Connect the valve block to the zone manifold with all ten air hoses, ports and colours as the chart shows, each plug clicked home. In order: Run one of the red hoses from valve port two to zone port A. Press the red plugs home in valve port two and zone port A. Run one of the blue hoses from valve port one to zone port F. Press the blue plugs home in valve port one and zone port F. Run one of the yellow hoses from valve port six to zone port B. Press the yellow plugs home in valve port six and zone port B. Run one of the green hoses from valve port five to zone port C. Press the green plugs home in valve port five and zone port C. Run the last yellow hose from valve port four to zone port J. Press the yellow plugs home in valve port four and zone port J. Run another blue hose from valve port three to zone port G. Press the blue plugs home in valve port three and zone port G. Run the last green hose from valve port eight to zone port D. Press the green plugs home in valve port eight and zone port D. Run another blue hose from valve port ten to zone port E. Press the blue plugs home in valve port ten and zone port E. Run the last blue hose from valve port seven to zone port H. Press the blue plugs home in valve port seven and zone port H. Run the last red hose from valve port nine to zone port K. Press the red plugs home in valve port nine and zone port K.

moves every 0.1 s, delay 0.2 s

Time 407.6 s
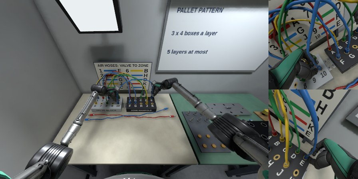C541 R544625386483598497488501599016t515531624i523561625m507563625r490540566l479539559e585574285 L465625371518598497491499400016t515469624i524438626m506437625r490458564l479460558e430594269 E500540

R505492463500502496500 L497492476499500504500r500501501l501501502
R503494455500500496500e531502473 L500495472500500504500r500501501
R501497450499500496500e531500471 L501498470500500504500
R501500450499500496500 L500500470499500504500t500499500l500500499
R501501453499499496500 L498501472499500504500
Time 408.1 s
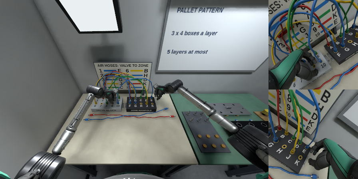C541 R546622367489599498492501600018t515530624i524564625m507563625r490540566l478539560e600576272 L464622360511599498491499400019t515470624i524436626m506436625r490460566l479461561e425597260 E500540

R503503465499498497500 L490503478
R506508482499496498500 L479508484500499502500
R509513501499494498500 L467512491500498502500
R512516515499493498500 L458516496500497502500
R513517523500493499500 L453517500499496502500
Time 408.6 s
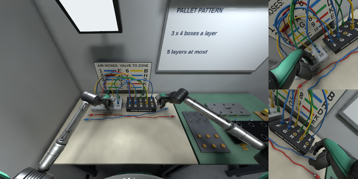C541 R549625354494600498487502599018t515530624i524564625m507563625r490540566l478539560e608575263 L455625349507600498493498400018t515469624i524436626m506436625r490460566l479461560e419598250 E500540

R514518525500493499500 L451518500500496502500
R514518524501493499500 L453517500500496501500
R513517523501493499500 L455516499500496501500
R511513519501494499500 L462513500500497501500
R508509514501496499500 L472510500500498501500
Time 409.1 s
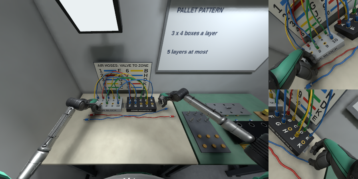C541 R556634366496600497474502597018t515530624i524564625m507563625r490540566l478539560e603576269 L431634349504600498500498400018t515469624i524436626m506436625r490460566l479461560e411596243 E500540

R505506508 L484506500500499501500
L493502499
R500500500500500500500
hold
hold
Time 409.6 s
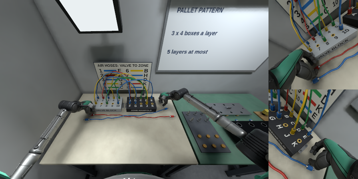C541 R558637370497600497471502596018t515530624i524564625m507563625r490540566l478539560e601576271 L423637349503600498502498400018t515469624i524436626m506436625r490460566l479461560e408594242 E500540

hold
hold
R500501501
R500502501 L500500500
hold
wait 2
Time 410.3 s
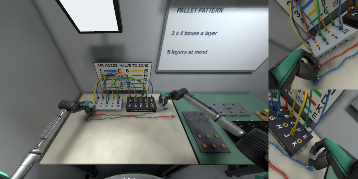C541 R558638370497600497471502596018t515530624i524564625m507563625r490540566l478539560e600576272 L423637349503600498502498400018t515469624i524436626m506436625r490460566l479461560e409595242 E500540

R500504491500499500500 L501505492501499500500
R500509484500498500500 L501511484
R500514481 L501516481500498500500
R499516484500499500500 L501518484
R499518490 L501519491
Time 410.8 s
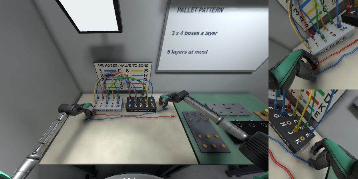C541 R558641365498600497469502595018t515530624i524564625m507563625r490540566l478539560e603577268 L423641344503600499504498400018t515469624i524436626m506436625r490460566l479461560e409595237 E500540

R500517497 L500517497
R500513500 L500513500
R500507500 L500508500
R500504500 Lm500498502
R500504500 Lm500497502
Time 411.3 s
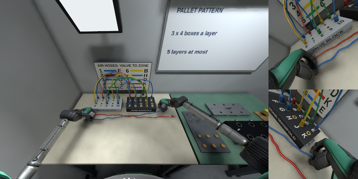C541 R558648363497600498469501595018t515530624i524563625m506563625r490540566l478539560e602579267 L423647342503600500504500400017t515469624i524436626m506439624r490460566l479461560e410596235 E500540

L500507500
Rm500501501
Rt500503501i500498501m500499501 Lt500497500i500503500m500502501
Rt500505500i500496500m500496500 L500504500500500500500t500494500i500505500m500504500
Ri500495500 Lm500505500
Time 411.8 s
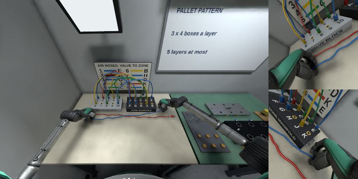C540 R558647363497600498469501595017t515530624i524563625m506562625r490540566l478539560e602579267 L423648342503600499504499400018t515470625i524437625m506438625r490460566l479461560e410596235 E500540

Rt500507499i500494499m500495500 Lt500494500i500505500m500505500
Ri500495500m500496501 Lt500493499i500505500m500505500
Rt500506500i500495500m500496500 Lt500493499i500505500m500505500
Rt500505500i500496500m500495500 Lt500492499i500506500m500505500
Rt500505500i500495500m500495500 Li500506500m500505500
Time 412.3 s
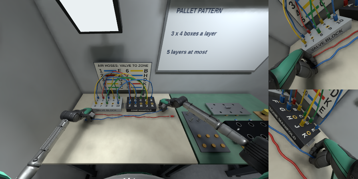C540 R558647363497600498469501595004t515536625i524555625m506556625r490540566l478539560e601579267 L423647342503600499504499400005t515465625i524445626m506446625r490460566l479461560e410596235 E500540

Rt500507500i500494500m500495500 Lt500492499i500506499m500505500
Rt500509499i499493499m500494500 Lt500490499i499506498m500506499
Rt500504498i499493498m500493499 Lt500490498i499504499m500503499
Rt500508498i499495499m499497499 Lt501485496i498506498m499505497r500500498l500499498
Rt500514496i498494498m499495497r500500499l500500499 Lt501481494i498507497m499507496r500500497l501500497
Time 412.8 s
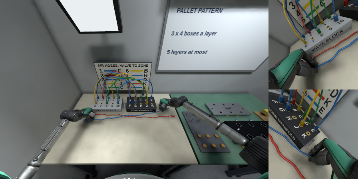C540 R558647363498600498469501595002t515536626i525552626m507552627r490540566l478539560e602579267 L423647342503600500504499400001t515466627i524451625m507449626r490460566l479461560e410596235 E500540

Rt501519494i497493497m499494496r500500497l501500497 Ll501500497
Rt501519494 Lr500500497l501500497
Rr500500497l501501497 Lr500500497
Rr500500497l501501497 Ll500500498
Lr500500497l500500498
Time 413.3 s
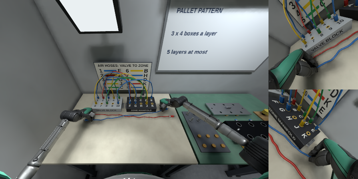C540 R558647363497600498469501595001t515536626i524550626m507552626r490540563l479539557e602579267 L423647342503600499504499400000t515465626i525451625m507448626r490460562l479461555e410596235 E500540

Rr500500497l500500498 Ll500500498
Rr500501497l500500498 L500505500
R500501499l500500498 L501501500r500499498l500499498
R500496499r500501498l500501498 L501496500
R500485500500501500500r500501498 L500486503
R499474501501503500500l500501499 L498474506r499499499l500499499
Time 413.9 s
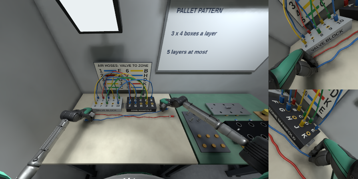C541 R558647362498600497469502595001t515535626i524550626m507552626r490541558l479540553e602579267 L424647342503600499504499400000t515465626i525451625m507448626r491459558l479460552e410596234 E500540

R499466500501507500500r500501499l500501499e509491499 L495467511501501500500r499499499
R498464500501511500500r499501499e508491500 L491465517501502500500l500499499
R495467501501514499500 L487469525501502501500r500499499
R490476502501515499500r500501499 L485477530501502501500
R485490503501513500500r500501499 L484491532r500499499l500499500
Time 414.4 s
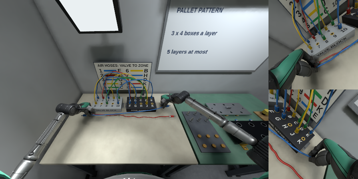C541 R557632363497600499480500598001t515536626i524550626m507552626r490542556l478541551e605575266 L421633348503600500503500400000t515465626i525451625m507448626r490458557l478459551e406593242 E500540

R481503503501510500500 L484502531501502500500
R484513502501507499500 L488513523
R489517501500504499500 L493517514
R495515500 L497516506
R498510499 L500510501
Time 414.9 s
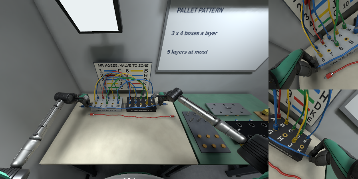C541 R550631364498600501499499600001t515536626i524550626m507552626r490543556l478542551e599580268 L414633362503600500500500400000t515465626i525451625m507448626r490457556l478458551e408591253 E500540

R500505499 L501506499
hold
hold
hold
hold
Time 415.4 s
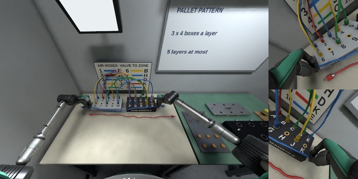C541 R549635364498600501500499600001t515536626i524550626m507552626r490543556l478542551e598581268 L414636363502600501500501400000t515465626i525451625m507448626r490457556l478458551e408591254 E500540

hold
hold
hold
hold
hold
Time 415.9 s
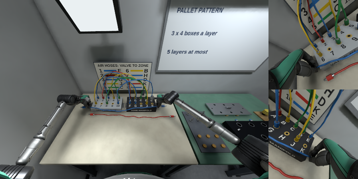C541 R549635364498600501500499600001t515536626i524550626m507552626r490543556l478542551e598581268 L414636363502600501500501400000t515465626i525451625m507448626r490457556l478458551e408591254 E500540

Rt501514496i499497499m499497498r500500501l500500501 Lt501486495i498503499m499504497r500500501l501501501
Rt501502498i500507501m500506499r500499504 Lt500497498i500493501m500494499r500501504l501502503
Rt500491498i501516501m500515499r500498508l501498505 Lt500508498i499483501m500485499r500502508l501503506
Rt500489499i501519500m500516500r500499506l500498504 Lt500511498i501481500m500483499r500501505
Rt500488499i500516498l500499503 Lt500512499i499482499
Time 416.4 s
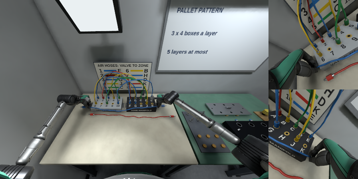C541 R549635364498600501500499600003t515536625i523552626m507556625r490542558l478541552e598581268 L414636363503600501500501400003t515465625i524449625m506445626r490458558l479459553e408591254 E500540

Rt500494500i500508498r500500502l500500502 Lt500506500i499487499r500500502l500500502
Rm500501500r500500502 Li498491499m500499500
R500500500r500500502l501500502 Li499498500r500500502l500500502
Rr500500502 Li500503500r500500502
Ri500500501r500499501l500500502 Li501505501
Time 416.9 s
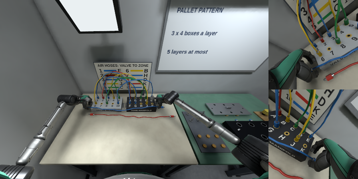C541 R549635364498600501500499600031t515524624i524570625m507570626r490541564l478540557e598581268 L414637363502600501500501400032t515476624i523426624m506430625r490459564l478461558e408591254 E500540

R500498500r500499501 L500497500r500501501
R500496500 L500495500500500501500
R501495500501500496500l501499501 L499494500500500504500
R502496500501500492500 L499496500501500508500
R501499500501499487500 L498498500501501513500
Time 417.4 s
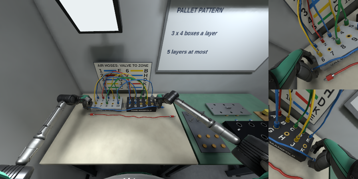C541 R549634364499600501500499600031t515524625i524570626m507570626r490540566l478540559e598581269 L414635363501600501500501400030t515476624i524431625m506431625r490460566l478461559e408591254 E500540

R501501500501499484500 L498500500501501516500
R502502500501499482500 L498501501501501518500
R503503500501499482500 L498502501501501518500
R502504500501499482500 L498502500501501518500
R503503500501500482500 L498503500501501518500l500500501
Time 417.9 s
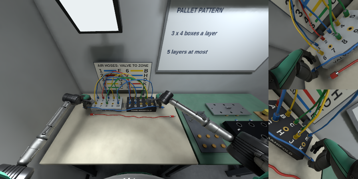C541 R551634364524597503498497600031t515524625i524570626m507570626r490540566l479539560e594581272 L412635363476597503498503400030t515476624i524431625m506431625r490460566l478461559e409591254 E500540

R503503500501499482500 L498503500501501518500
R503503500501499482500 L497503500501501518500
R502503501501499482500e487499510 L497503500500501518500
R502504500501499482500 L497503500500501518500
R503503500501499484500 L498503501501501516500
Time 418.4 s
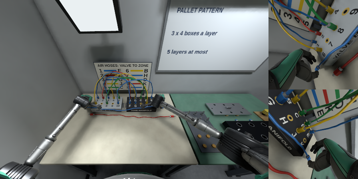C541 R554636364554584506495496600031t515524625i524570626m507570626r490540566l479539560e587582277 L409636363446584506495504400030t515476624i524431625m506431625r490460566l478461560e411593255 E500540

R502503500501500488500 L498502500501501512500
R501501500501500493500 L499501500501501507500
hold
hold
R501504500499500499500 L499504500501499504500
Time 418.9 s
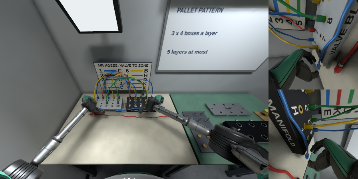C541 R555637365570571508494496600031t515524625i524570626m507570626r490540566l479539560e583582279 L407637363430571508493504400030t515476624i524431625m506431625r490460566l478461560e413593255 E500540

R501509501 L499508500502500507500
R500512501500500499500 L500511501503500509500
R500511500500500499500 L500511501503500509500
R500507500
L501502499
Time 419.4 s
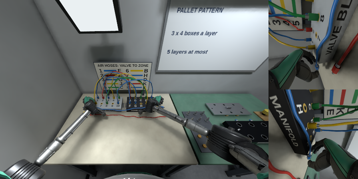C541 R555640365572570507494496600031t515524625i524570626m507570626r490540566l479539560e581583279 L407640364423563509493506400030t515476624i524431625m506431625r490460566l478461560e416595256 E500540

hold
hold
Rt500503500i500496500m500496500 Lt500497500i500503500m500502500
Rt500506500i500493500m500494500 Lt500495500i500505500m500504500
Lt500495500i500505500m500504500
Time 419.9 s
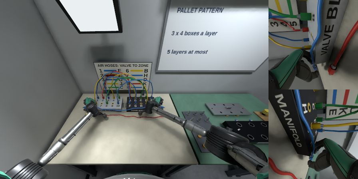C541 R555641365572569507494497600029t515525625i524569626m507569626r490540566l479539560e580583279 L407641364421561510493507401029t515475624i524431625m506431625r490460566l478461560e416595256 E500540

Rt500505500i500493500m500494500 Lt500495500i500505500m500504500
Rt500504500i500493500m500494500 Lt500496500i500505500m500504500
Rt500504500i500493500m500494500 Lt500496500i500505500m500504500
Rt500505500i500493500m500494500 Lt500496500i500506500m500504500
Rt500500499i500498499m500494499 Lt500496500i500506500m500504500
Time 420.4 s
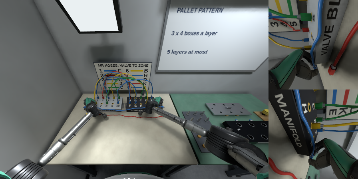C541 R555641365572569507494497600012t515532625i524558626m507559626r490540566l479539560e580583279 L407641364421561510492507401015t515468624i524440626m506437625r490460566l478461560e416595256 E500540

Rm500494500 Lt500501500i500501500m500504501
Rt501506498i499495498m499498498 Lm500504500
Rt501512497i499493498m499498498r500500498l500501498 Lt500500499m500505500
Rt501514497r500500497l501500497 Lm500506500
Ri498493498m500497498 Lt500496499i499503499m500501499
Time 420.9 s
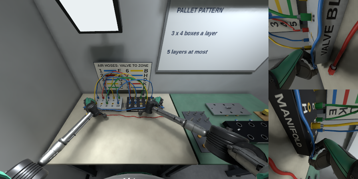C541 R555641365572569507494497600009t515532624i525556626m506555625r490540566l479539559e580583279 L407641364421561510492507401011t515469625i524442626m506443626r490460566l478461560e416595256 E500540

Ri497492498r500500497l501500497 Lt501492498i499505498m500501498r500500499l501500498
Ri497491497m500496498r500500497 Lt501490498i499505498r500500497
Rl500500498 Lt501493499l501499497
Rr500500497l500500498 Lt501495499i499504499r500500497
Rt503512497l500500498 Lt501495499i499505499r500500497l500500498
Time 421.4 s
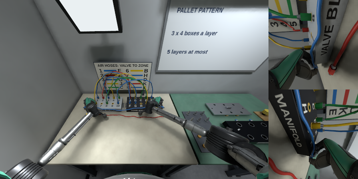C541 R555641365572569507494497600008t514533624i524556626m506556625r490540561l479539555e580583279 L407641364421561510492507401008t515466624i524442625m506444624r490460564l479461558e416595256 E500540

Rr500501497l500501498 Lt501493498m500502500l500500498
R500499500i498491497l500501498 L500499500r500500497l500500498
R499495499500500502500 L501495500499500498500l500499498
R498489498499500505500r500501498l500501499 L501490499499500495500r500499498l500499498
R497482497499500509500 L502481497499500490500
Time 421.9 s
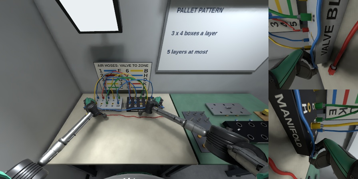C541 R555641365571570507494497600008t514533625i524556626m506556625r490541558l479540552e581583279 L407640364422562510492506400007t515466624i524442626m506445625r490460560l479460554e416595255 E500540

R496476496499500513500 L504475495498501485500
R493474494498500516500i498490496r499501499l500501499 L506472494498501482500i499506498r500499498l500499498
R490475492498499517500e518493495 L508475493498501482500t502492498i499507498m500502499
R486479491498499517500e515495495 L510480493498500482500t502491497i499507497m500503498
R483482491498500517500e511498495 L511484493497500482500t502490497r499499499
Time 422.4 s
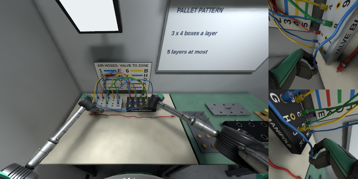C541 R551630362553585505493498600007t514533625i525555626m506556625r490542556l478542551e589581276 L410629361440580509493506400007t515466624i524442626m506445625r490459557l478459552e410593252 E500540

R481485491498500517500e507500495 L512486492497501481500
R481485491499500517500 L512486492498501481500t501491498i498506498m499502499
R481486490499500517500 L511486492498500481500t501493498r500499499
R481487490498499517500 L512488491497500481500t501494498i498505498m500501499
R481489493498499517500t504513496m500497499r500501500 L513489493497501481500t502494498i499506498m500501500r500499500
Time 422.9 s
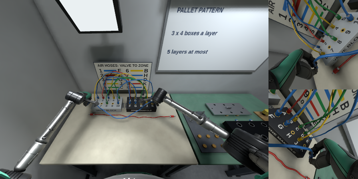C541 R541622357525597503493498600007t514533625i525555626m506556625r490542556l478542551e594580273 L417622357470595506493504400007t515466624i524442626m506445624r490458556l478458551e408592250 E500540

R480493496498500517500 L513493496497501482500
R479498499498500517500 L513498500498501482500
R477502502498499518500 L514502503498501481500
R477505505498499518500i496490496m500497499 L515505505498500481500
R477507506498500517500 L515506507498500482500
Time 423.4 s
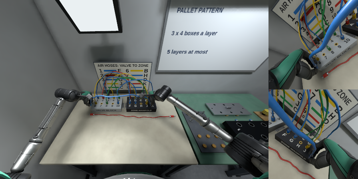C541 R529620355494600500493499600007t514533624i525555626m506556625r490543556l478542551e593583271 L426620355503600501492502400007t515466624i524442625m506445625r490457556l478458551e409593250 E500540

R479507509499500516500 L515508509498501483500
R481507513499500515500 L513507513498501484500
R487507521499500512500 L509507521498500486500
R492507527499500509500 L505507528499500489500
R496510527500500506500t502513496i499492497m499495497 L502510527499500494500
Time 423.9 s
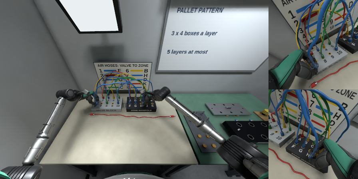C541 R517623362468595497492501600008t514533625i524556626m506555625r490543556l478542551e587586272 L434623362532595497491500400007t515466624i524442625m506445625r490457556l478458551e414594257 E500540

R499513522501500504500 L501513521500500497500t502492498i498506498m500501499
R500513513 L501513512t501490497m500503498
R500511505500500501500 L501511505t501489497
R500507501 Lr500500499
L500505500
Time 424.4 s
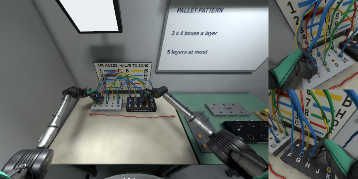C541 R516628371461592497492500600007t514533624i525556626m506555625r490543556l478542551e582585276 L435628371538592497491500400007t514466624i523442625m506445624r490457556l478458551e418591265 E500540

R500504499 Li499507498
hold
hold
hold
hold
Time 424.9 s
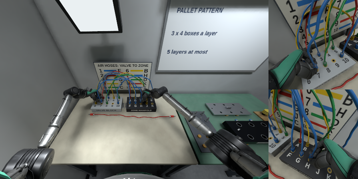C541 R516628372461592497492499600007t514533624i525556626m506555625r490543556l478542551e581585276 L435629372538593497491501400007t514465624i524442626m506445624r490457556l478458551e418591265 E500540

hold
hold
hold
hold
hold
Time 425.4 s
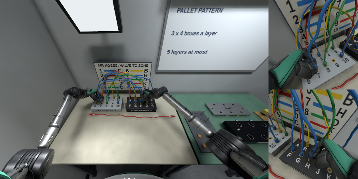C541 R516628372461592497492499600007t514533624i525556626m506555625r490543556l478542551e581585276 L435629372538593497491501400007t514465624i524442626m506445624r490457556l478458551e418591265 E500540

R500504499498500498500 L499504499499500502500
R501505499498500496500 L499505499500500505500
R501506499 L499506499500500504500
R501507499 L499507499499500502500
R500507499 L500508499
R500508498 L500508498
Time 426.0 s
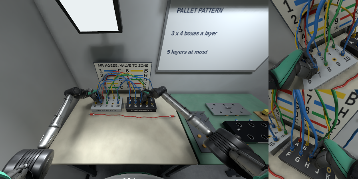C541 R516630372465594496491501600007t514533624i525556626m506555625r490543556l478542551e581585277 L434630372533595498491501400007t514465624i524442626m506445624r490457556l478458551e418591265 E500540

R500509498 L500508498
R500509498 L500509498
R500508498 L500509498
R501508498 L500508498
L500508498
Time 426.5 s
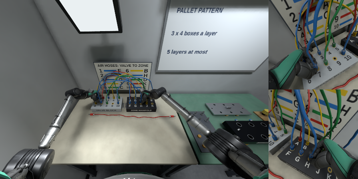C541 R516631372465594497491500600007t514533624i525556626m505555624r490543556l478542551e580586277 L434632372532595498490501400006t514465624i524442626m506445624r490457556l478458551e418591265 E500540

hold
R500507498
hold
hold
hold
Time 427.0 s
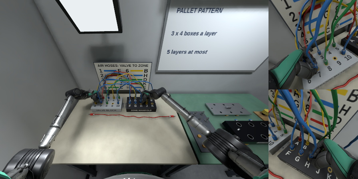C540 R516632372465593497491500600007t514533624i525556626m505555624r490543556l478542551e580586277 L434632372532595498490501400006t514465624i524442626m506445624r490457556l478458551e418591266 E500540

hold
hold
hold
R501508498497500501500t502514496i497491497m500495498 L501508498499499501500t502488496i499508497m500504498
R502510499497500503500t502517495i497490497m500494498 L501509498499500502500t502486496i498509497m500506498
R502512498i497489496m500493497 L501511498498500501500t502485495
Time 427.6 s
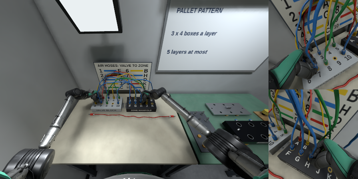C540 R516632372465593497491500600007t514533624i525556626m505555624r490543556l478542551e580585277 L434632372532595498491501400006t514465624i524442626m506445624r490457556l478458551e418591265 E500540

R501513498 L501513498i498509497
R500512498
hold
hold
L500510497499500499500t502483494i497511496m499507496
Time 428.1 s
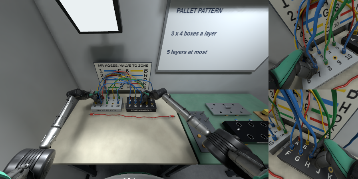C540 R516633372462592496491501600006t514534624i525556626m506555625r490543556l478542551e580586277 L434633373530595498491501400006t514465624i524442626m506445625r490457556l478458551e418592266 E500540

L500511497499500498500
hold
L500511497m500507497
hold
hold
